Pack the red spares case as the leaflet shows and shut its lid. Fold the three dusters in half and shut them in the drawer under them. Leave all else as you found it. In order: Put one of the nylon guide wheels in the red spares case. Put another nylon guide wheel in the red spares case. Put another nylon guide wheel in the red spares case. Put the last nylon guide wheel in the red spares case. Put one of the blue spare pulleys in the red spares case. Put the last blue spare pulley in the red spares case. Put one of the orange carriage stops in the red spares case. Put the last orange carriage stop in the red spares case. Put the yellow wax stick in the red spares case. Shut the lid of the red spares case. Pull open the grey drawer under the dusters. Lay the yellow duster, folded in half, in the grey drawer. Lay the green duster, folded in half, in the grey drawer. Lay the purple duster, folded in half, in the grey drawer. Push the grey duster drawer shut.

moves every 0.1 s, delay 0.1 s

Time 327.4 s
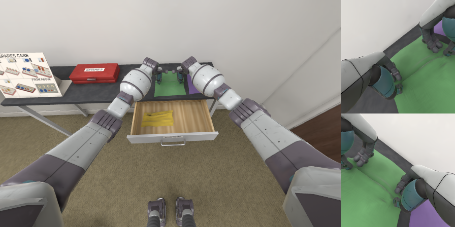C556 R517668442500600502486498599016t522543652i530577654m506580654e580609316 L471670440500600501494501400013t522456651i530427652m506419654e426618308 E498556

Rt500496501 Lt500503501i500498501
Lt499504501m500502500
Lt499504501i500498501
Li500498501
Rt500495502i500502501 Lt499504501i500498501
Lt499504501i500497501
hold
Rt500498500i500501500m500498500 Lt500502501i500498501m500502500
Rt500502499i500497499m500497499 Lt500498500i500501500m500504500
R500504500t501507498i500494499m500495499 Lt500493498i500505499m500506499
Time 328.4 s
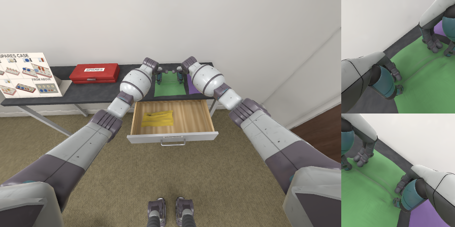C556 R517668442500600502486498599016t522542652i530577654m506580654e580609316 L471670440500600501494501400016t522459652i530426654m505419654e426618308 E498556

Rt501510498i500493499 L499504500t501490497i500506498m501507498
Ri500494498
Rt500505499i500494498m500497500 Li500503499
Rt500503499i500494498
Lm500502500
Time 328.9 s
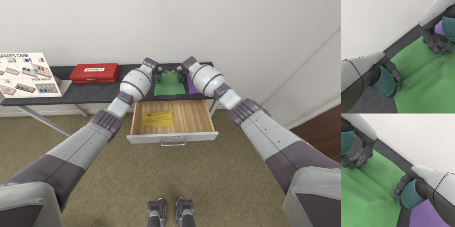C556 R517668442500600502486498599001t523552650i530571652m506574653e580609316 L471670440500600501494501400001t523450649i530431652m506425653e426618308 E498556

Rt500503499i500496499m500498499
Lt500499500i500503499m500502500
Ri500497500 Lt500498500
Rt500501500i500498500m500499500 Li500503500m500502500
Lm500502500
R500503499t500499501i500499500 Lt500498500m500503500
Rt499498501i500500501
Rt499495502i500501501m500500501 L500503499t499502501i500501500m500501500
R500500499t499495502i500502501 L500500499t499504502i500499501
R500496499 L500496499t499505502m499500501
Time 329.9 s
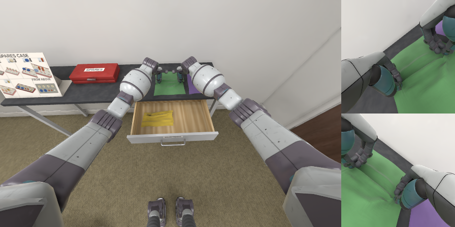C556 R517668442500600502486498599003t522549652i530571654m506573654e580609316 L471670440500600501494501400000t523449650i530432653m506428653e426618308 E498556

R500493499 L500492500t499505502i500499501
R500491498t500498500 L500491500
R500494498t500495501i500502501m500501501 L500494500t500504501i500495500m500498500
Rt500495501 Lt500504501i500494500m500497500
R500501500i500502500m500501500
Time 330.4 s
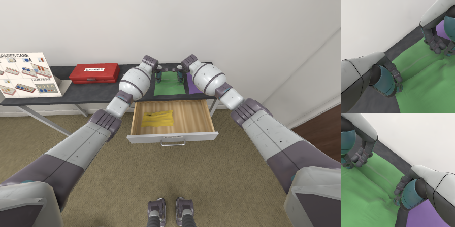C556 R517665441500600501486499599010t521544653i530573655m506574655e581609316 L471666440500600501494501400008t521456653i530429654m506427654e425618308 E498556

hold
hold
R500500500t500499500i500501500m500501500 L500500500t500502500i500499500m500499500
Rt500495500i500504500m500505500 Lt500506500i500495500m500495500
Rt500492500i500508500m500508500 Lt500509500i500492500m500492500
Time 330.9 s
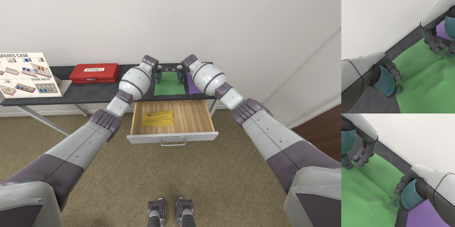C556 R517665441500600501486499599014t521541653i530575654m506575654e581608316 L471666440500600501494501400014t521459653i530425654m505424654e425617308 E498556

Rt500490500i500510500m500510500 Lt500511500i500490500m500490500
Rt500489500i500511500m500511500 Lt500511500i500489500m500489500
Rt500490500i500509500m500509500 Lt500509500i500491500m500492500
hold
hold
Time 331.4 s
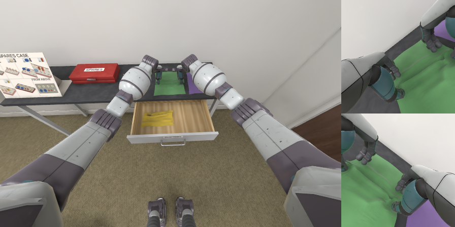C556 R517665441500600501486499599043t521527653i530589654m506590654e581608316 L471666440500600501494501400043t521474653i530410654m505410654e425617308 E498556

hold
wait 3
R500502500 L500502500
R500503500 L500503500
R500505500 L500505499
R500506500 L500506500
